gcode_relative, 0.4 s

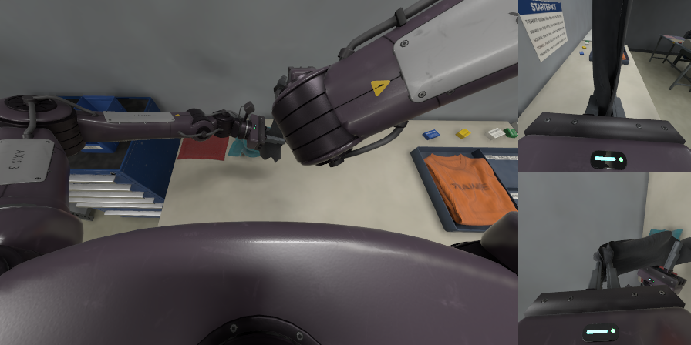R 485 -77 535, 91 1 -41, -41 -1 -91, 7. L 497 -80 331, 0 -94 -33, -100 0 0, 16. Base. Head 0 63. Camera 120 1 814, 45 0 -89, 0 -100 0

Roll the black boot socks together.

T1 G91 G1 X0.0 Y0.0 Z0.0 A0.0 B0.0 C0.0 S0.3
T2 G91 G1 X0.2 Y14.1 Z-37.4 A6.4 B0.1 C0.3 S16.0
